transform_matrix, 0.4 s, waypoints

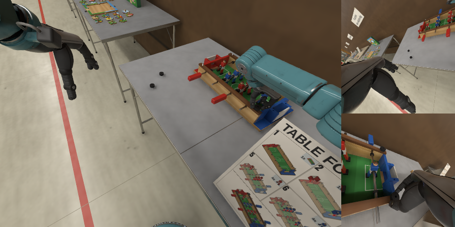R 597 -312 98, 0 0 -100, -20 -98 0, 14, tips 15 26 124, 16 64 125, 7 45 62. L 448 244 319, -3 0 -100, -100 0 3, 96, tips 15 12 123, 21 -106 124, 4 -106 125. Base. Camera 161 6 556, 63 5 -77, 8 -100 0
right matrix: 0.980 -0.199 0.004 0.597 -0.199 -0.980 -0.004 -0.312 0.005 0.003 -1.000 0.098; gripper: 0.014; thumb: 0.015 0.026 0.124; index: 0.016 0.064 0.125; middle: 0.007 0.045 0.062
left matrix: 0.000 -1.000 -0.026 0.448 -1.000 0.000 0.000 0.244 0.000 0.026 -1.000 0.319; gripper: 0.096; thumb: 0.015 0.012 0.123; index: 0.021 -0.106 0.124; middle: 0.004 -0.106 0.125
base: 0.000 0.000 0.000

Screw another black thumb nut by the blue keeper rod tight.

right matrix: 0.847 0.532 0.006 0.598 0.532 -0.847 -0.002 -0.312 0.004 0.005 -1.000 0.098; gripper: 0.020; thumb: 0.015 0.022 0.124; index: 0.016 0.069 0.125; middle: 0.007 0.043 0.069
left matrix: 0.000 -1.000 -0.025 0.448 -1.000 0.000 0.000 0.244 0.000 0.025 -1.000 0.319
